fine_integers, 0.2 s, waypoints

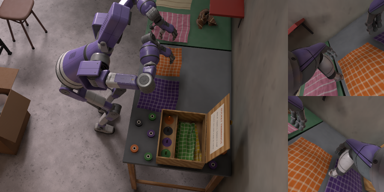R 478 66 934, 0 0 -100, 100 0 0, 66, tips 15 6 124, 21 87 126, 4 87 125, -13 88 122. L 478 242 932, 0 -1 -100, -100 0 0, 67, tips 15 -6 125, 21 -88 126, 4 -87 126, -12 -89 122. Base. Camera 524 -1146 2583, -7 49 -87, 99 14 -1
47777,6565,93383,-22171,-22251,-23,6632,1499,600,12423,2117,8717,12577,373,8745,12542,-1275,8803,12189,47768,24200,93202,22192,-22177,100,6673,1477,-592,12452,2138,-8805,12556,424,-8725,12573,-1241,-8851,12203,0,0,0

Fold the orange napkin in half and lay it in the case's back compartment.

47777,6565,90383,-22255,-22308,-56,6632,1504,601,12424,2113,8737,12576,378,8744,12538,-1269,8749,12179,46777,24062,90202,22192,-22178,98,6674,1483,-593,12453,2134,-8824,12555,428,-8743,12575,-1237,-8869,12203,-16,74,0
